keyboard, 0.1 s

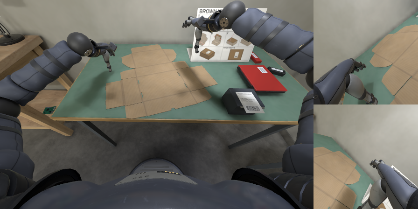R 173 262 595, -16 93 33, -33 -36 87, 96, tips 15 -36 106, 21 130 107, 4 130 108, -13 131 105, -31 125 83. L -255 342 531, -1 97 26, 2 26 -97, 94, tips 15 8 124, 21 -100 126, 4 -102 125, -12 -102 121, -27 -99 105. Base. Head 0 55. Camera 1272, 0 82 57, 100 0 0

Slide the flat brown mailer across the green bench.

R> d5 f11 w15 i1 q1 j1 L> d2 f18 w7 x1
